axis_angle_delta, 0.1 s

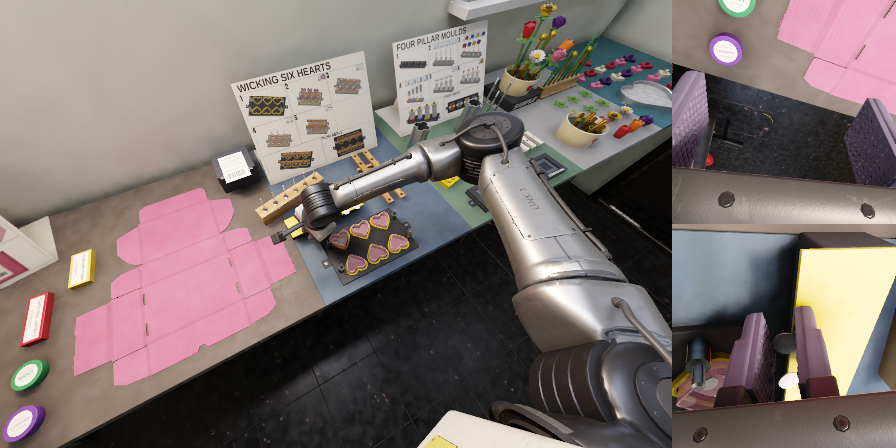R 527 -195 829, 30 3 -95, 95 12 30, 17. L 621 407 1043, 0 0 -100, 0 -100 0, 94. Camera 215 -42 1404, 42 -32 -85, -61 -79 0

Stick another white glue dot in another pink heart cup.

right position: -0.2 0.0 -0.2; rotation: 0.13 -0.99 0.01 0.7; gripper: 1.6
left position: 0.0 0.0 0.0
